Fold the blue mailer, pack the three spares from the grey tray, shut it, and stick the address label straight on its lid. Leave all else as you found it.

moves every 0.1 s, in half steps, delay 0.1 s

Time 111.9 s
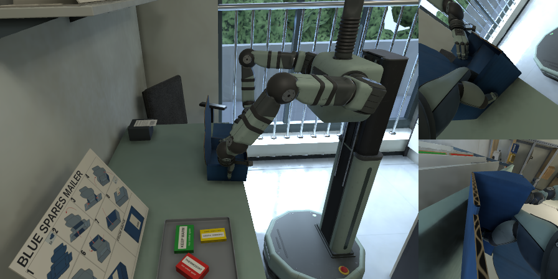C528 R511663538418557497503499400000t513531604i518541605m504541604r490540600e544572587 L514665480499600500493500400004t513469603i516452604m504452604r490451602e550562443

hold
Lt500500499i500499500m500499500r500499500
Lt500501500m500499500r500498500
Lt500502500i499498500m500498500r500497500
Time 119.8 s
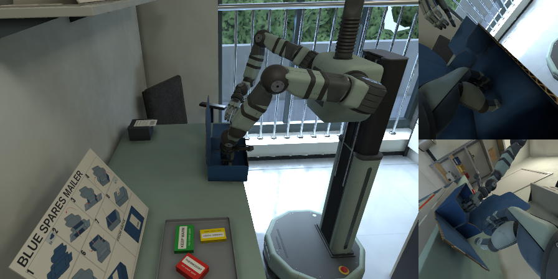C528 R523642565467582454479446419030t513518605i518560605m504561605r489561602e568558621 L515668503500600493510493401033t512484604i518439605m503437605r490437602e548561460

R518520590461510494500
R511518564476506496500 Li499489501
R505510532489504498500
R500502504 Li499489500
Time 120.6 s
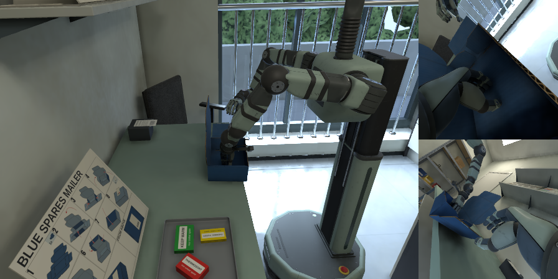C528 R527645584466566433470425441030t513518605i518560605m504561605r489561602e581580633 L515668502500600493510493401034t512484604i518437605m504436605r490437602e548561460

R500548500t500492500i500509500m500509500r500509500e505546496 Lm500501501
R499554502503500499500r500506500e500554493
R500548493e497546491 Li499492501
R498534477e502530494
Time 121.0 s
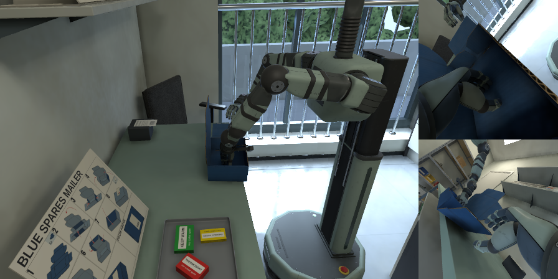C528 R527654584466567434470426440045t512511605i518568605m504569605r489569602e581588632 L515668503500600493510493401035t512484604i518436605m504437605r490437602e548561460

R499524461 Li499493501
R498524448 Li499493501
R492510442497494501500
R484482447492484505500
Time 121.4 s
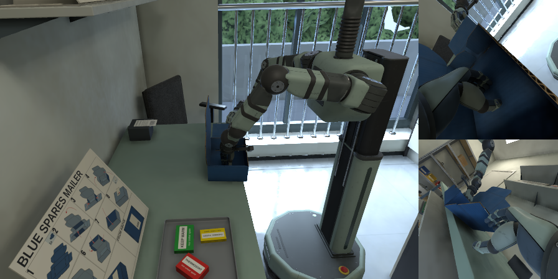C528 R526660577466567434470426440047t512510605i518570605m504570605r489570602e579593630 L515668502500600493510493401035t512484604i518436605m503437605r490437602e548561460

R481462449490476505500 Li500494501
R479456451488474504500 Li500494502
R482460448491474503500
R483464441494476501500 Li500495502
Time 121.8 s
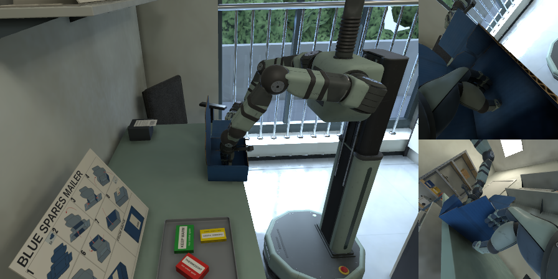C528 R523654566475561425481421442047t512510605i518570605m504570605r489570602e573595625 L515668503500600494510494401034t512484604i518436605m504437605r490437602e548561460

R485470435500480500500
R489476433503482499500
R491484432506484499500m499500500 Li500495500m500500499
R494496436508486498500
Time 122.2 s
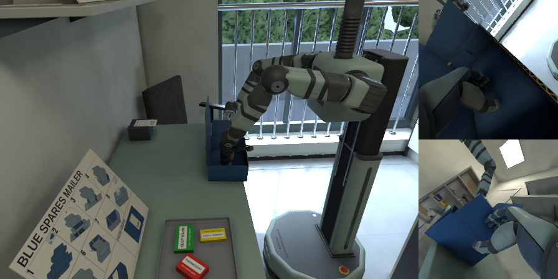C528 R520648553487560421491420441047t512510605i518569605m504570605r489570602e565592619 L515668503500600494510494401034t512484604i518437606m504437606r490437602e548561460

R495512442513488499500
R498528448516492498500
R501532455520494499500 Li499496500
R501526465530496498500i499499501m501500500
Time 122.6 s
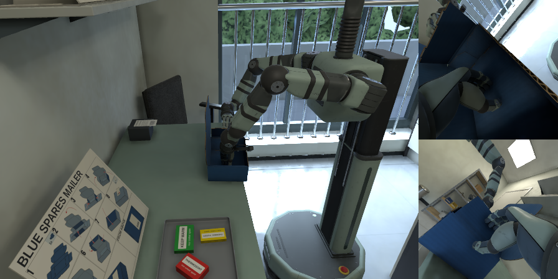C528 R519650541495566425496425434048t512509604i518570605m503570605r489570602e558589612 L515668503500600494510494401034t512484604i518436606m504438605r490437602e548561460

R501518477535498497500
R501512484539500499500i500499500m501500501e480430480
R500510486542500498500 Li500497501
R499508487543500497500
